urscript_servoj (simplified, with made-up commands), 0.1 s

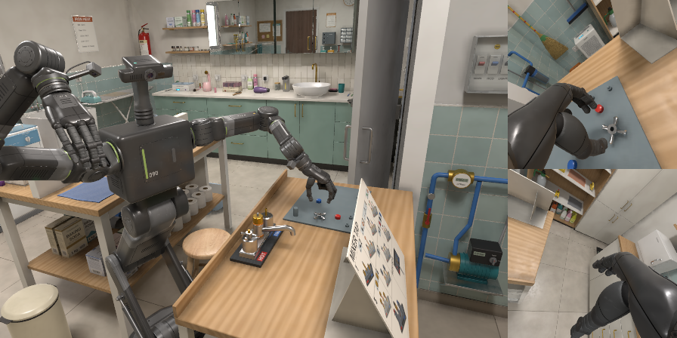R joints 139 65 -84 100 -82 105 -144, 368 -341 465, 0 0 -100, 100 0 0, 96, tips 15 -12 123, 21 106 124, 4 106 125, -13 107 122, -28 104 102. L joints 97 80 -106 114 48 -64 73, 460 426 92, 5 2 -100, -90 -44 -5, 52, tips 15 -13 124, 23 -80 125, 6 -81 126, -10 -40 66, -22 -39 59. Torso joints 329. Base. Camera 1116 -592 703, -65 66 -37, 72 69 -4
right: servoj([2.4289, 1.1414, -1.4585, 1.7503, -1.4340, 1.8401, -2.5096])
right: rq_move(0)
right: set_thumb([0.015, -0.012, 0.123])
right: set_index([0.021, 0.106, 0.124])
right: set_middle([0.004, 0.106, 0.125])
right: set_ring([-0.013, 0.107, 0.122])
right: set_little([-0.028, 0.104, 0.102])
left: servoj([1.6942, 1.3896, -1.8470, 1.9913, 0.8451, -1.1165, 1.2697])
left: rq_move(116)
left: set_thumb([0.015, -0.013, 0.124])
left: set_index([0.023, -0.080, 0.125])
left: set_middle([0.006, -0.081, 0.126])
left: set_ring([-0.010, -0.040, 0.066])
left: set_little([-0.022, -0.039, 0.059])
set_torso([0.329])
set_base([0.000, 0.000, 0.0000])

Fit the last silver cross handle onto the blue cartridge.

left: servoj([1.6815, 1.3862, -1.8522, 1.9902, 0.8306, -1.1064, 1.2833])
left: rq_move(117)
left: set_middle([0.006, -0.081, 0.125])
left: set_little([-0.021, -0.040, 0.059])
set_base([0.000, 0.000, 0.0001])
